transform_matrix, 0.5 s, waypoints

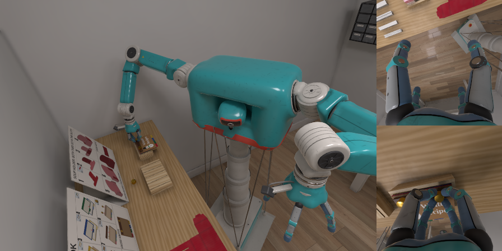R 223 -555 75, 0 0 -100, -100 -9 0, 17, tips 0 -15 123, 15 0 124, 0 16 124, -16 0 123. L 409 335 355, 0 0 -100, 0 -100 0, 126, tips 0 73 123, 73 0 123, 0 -73 123, -73 0 123. Base. Camera 766 334 851, -61 -53 -59, -59 80 -11
right matrix: 0.091 -0.996 -0.002 0.223 -0.996 -0.091 -0.002 -0.555 0.002 0.002 -1.000 0.075; gripper: 0.017; thumb: 0.000 -0.015 0.123; index: 0.015 0.000 0.124; middle: 0.000 0.016 0.124; ring: -0.016 0.000 0.123
left matrix: 1.000 0.001 -0.002 0.409 0.001 -1.000 0.000 0.335 -0.002 0.000 -1.000 0.355; gripper: 0.126; thumb: 0.000 0.073 0.123; index: 0.073 0.000 0.123; middle: 0.000 -0.073 0.123; ring: -0.073 0.000 0.123
base: 0.000 0.000 0.000

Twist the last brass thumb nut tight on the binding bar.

right matrix: -0.332 -0.943 0.004 0.224 -0.943 0.332 -0.002 -0.555 0.001 -0.005 -1.000 0.074; gripper: 0.000; thumb: 0.000 -0.004 0.118; index: -0.002 0.000 0.114; middle: 0.000 -0.001 0.115; ring: 0.001 0.000 0.115
left matrix: 1.000 0.000 -0.001 0.410 0.000 -1.000 0.000 0.336 -0.001 0.000 -1.000 0.354
